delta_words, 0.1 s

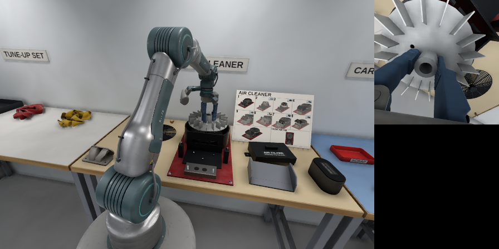R 106 397 859, 1 100 -1, -98 0 -22, 38. Base. Camera 536, 1 45 89, 100 -2 0

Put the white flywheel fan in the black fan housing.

R down 3 away 1 tipleft 1 close 37 B500500500
